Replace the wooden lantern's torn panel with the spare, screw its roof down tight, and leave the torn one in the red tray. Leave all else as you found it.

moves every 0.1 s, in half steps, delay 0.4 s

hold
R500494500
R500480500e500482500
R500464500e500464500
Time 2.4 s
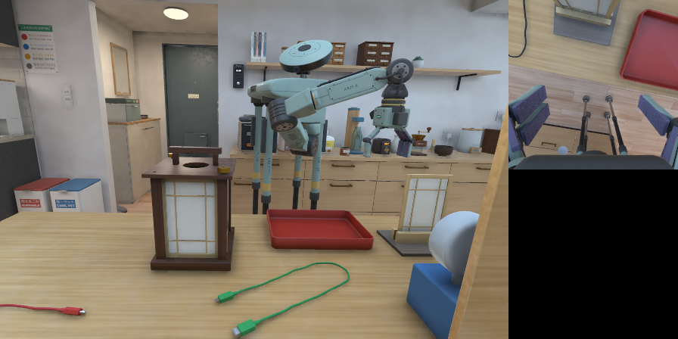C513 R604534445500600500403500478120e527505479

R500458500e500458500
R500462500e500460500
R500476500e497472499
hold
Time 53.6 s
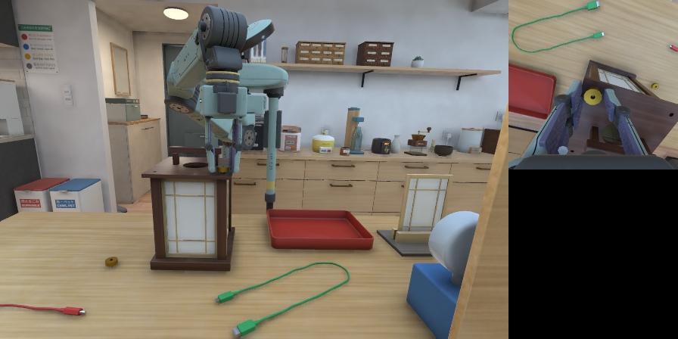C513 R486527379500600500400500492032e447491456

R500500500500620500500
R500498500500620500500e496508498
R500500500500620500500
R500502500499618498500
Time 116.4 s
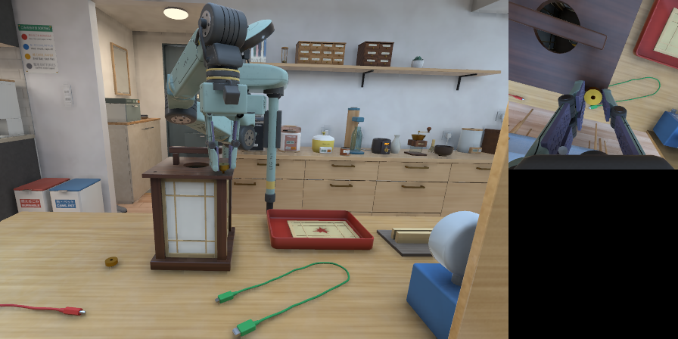C513 R486526379500600500596500529024e447500452

R500504500500526500500e498494504
R500502500501552502500
R500502500503584501500
R500502500502606499500e500492504
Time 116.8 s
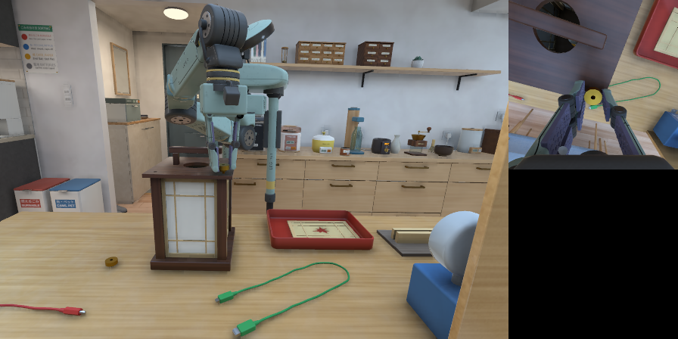C513 R486526379500600500596500528024e446500452

R498502501500616500500
R498502501500618500500e499488505
R498502501500622500500
R498502501500618500500e499488505
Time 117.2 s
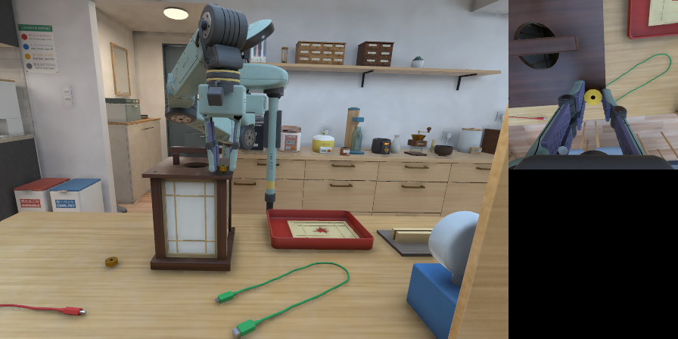C513 R486526379500600500596500470024e447498453

R498502501502618499500
R498502501502618499500e501486506
R498502501503620501500
R498502501501620502500e503484505
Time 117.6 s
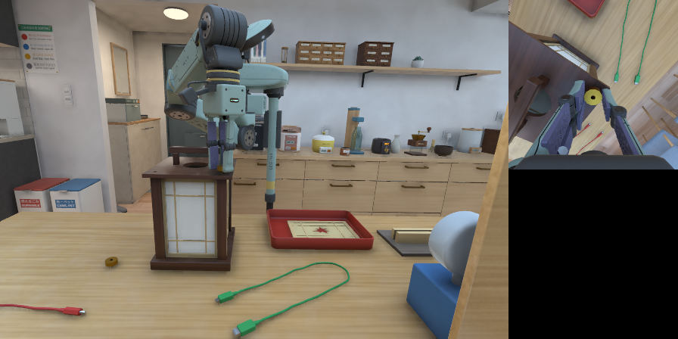C513 R486526379500600500537500407024e446496454

R498502501501618502500
R498502501500620500500e501484509
R499502503500618500500
R499502503502618499500e502482508
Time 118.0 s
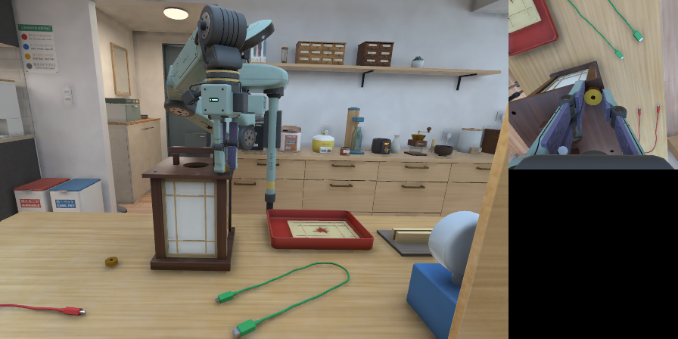C513 R486526379500600500451500413024e447493455

R499502503502620499500
R499502503502618499500
R499502503500620500500e500500500
R499502503500620500500
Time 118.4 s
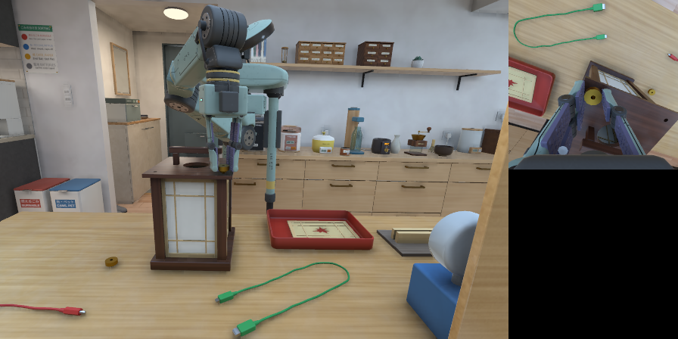C513 R486526379500600500401500483024e447490457

R499502503502620499500e498506497
R499502503502616499500
R499502503502620499500
R499502503500620500500e499502498
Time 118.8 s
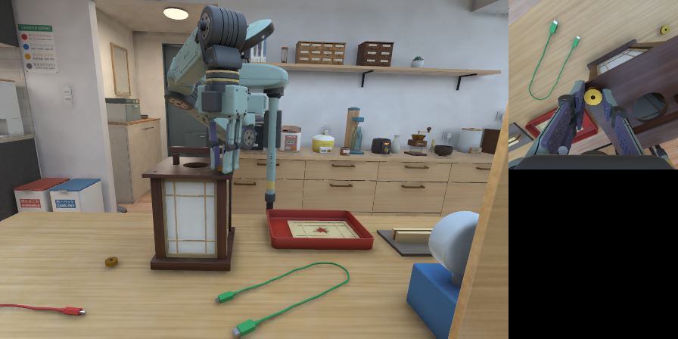C513 R486526379500600499426501567024e447488458

R501502502501618502500
R501502502502614499500
R501502502502596499500e506486506
R498502501500564500510
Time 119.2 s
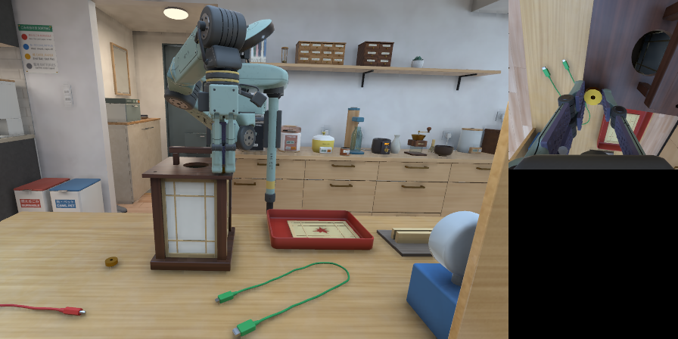C513 R486526379500600499505501600024e447489458

R499502503501506502508
R500500500500448500500
R502498499500408500500e498512492
R500500500501388502500
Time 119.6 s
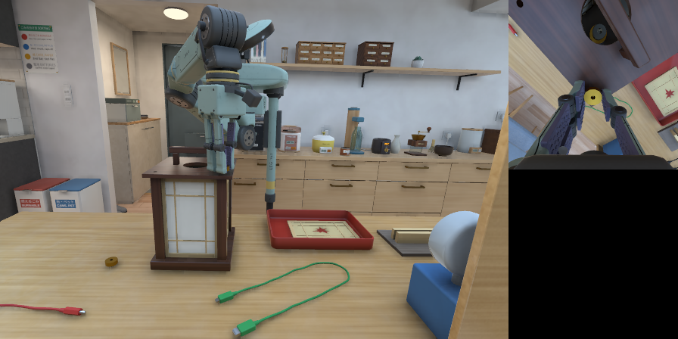C513 R486527379500600499568500573026e448487459

R500500500500382500500e496516493
R500502500500382500500
R498500501500380500500e496514493
R500500500500382500500
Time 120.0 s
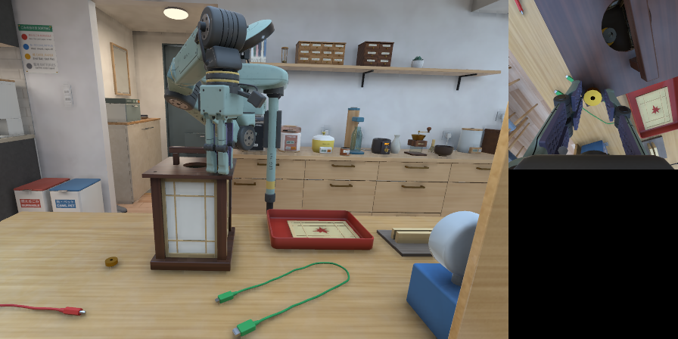C513 R486526379500600500515500599032e447490457

R500500500500382500500e499514491
R500500500501382502500
R499500498500380500500e502512492
R500500500500382500500
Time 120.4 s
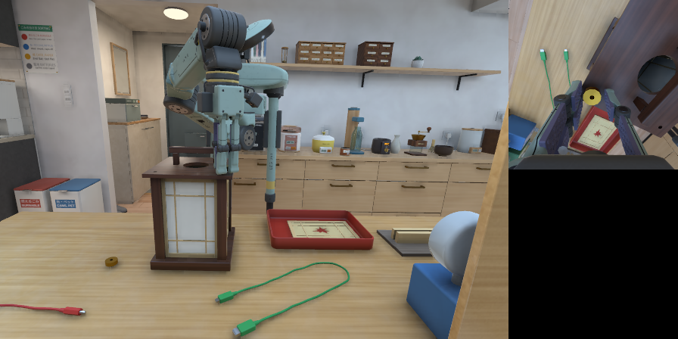C513 R486527379500600500433501574032e446493456

R500500500500380500500e500510496
R502502499500382500500
R500500500500382500500e501510495
R500500500500382500500
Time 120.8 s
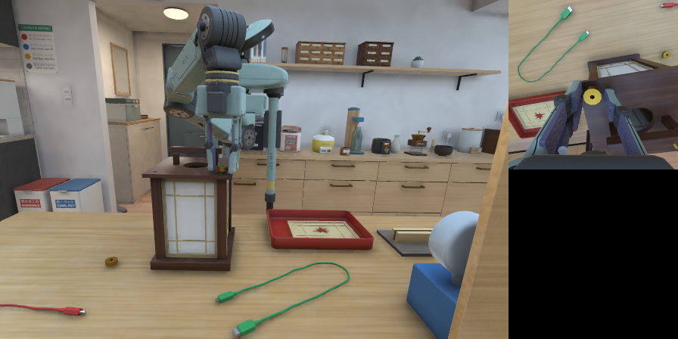C513 R486527379500600500400500506032e446495455

R500500500498380501500e500508496
R502502499500380500500
R500500500500382500500e501506497
R500500500500380500500
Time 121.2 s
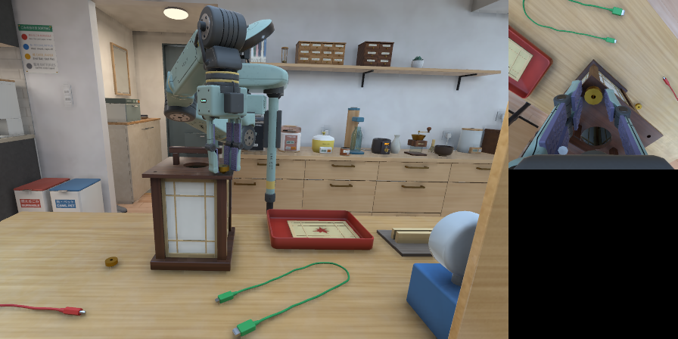C513 R486526379500600500442500419032e446499453

R500500500500380500500e502498499
R502500499500386500500e500488507
R500498500500400500500
R500498500500424500486
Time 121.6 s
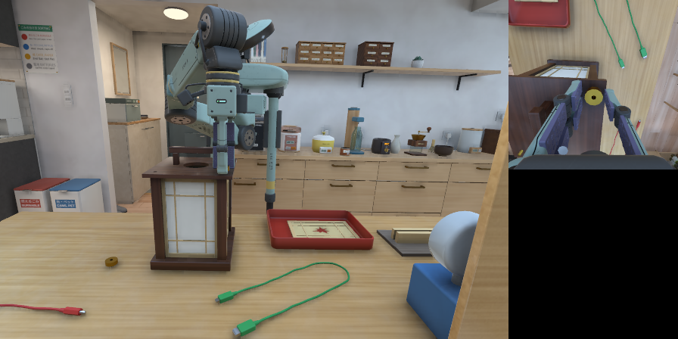C513 R486527379500600500517500401032e446500452

R500502500500486500500e498498504
R500502500500548500500
R500498500500590500500
R498498501500610500500e499490505
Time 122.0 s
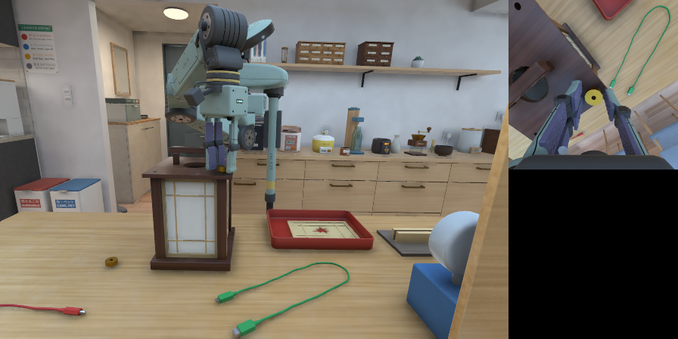C513 R486526379500600500585500447031e447500452

R498498501500618500500
R498498501500620500493e500486507
R498500501500622500504
R498498501500622500500e500484507
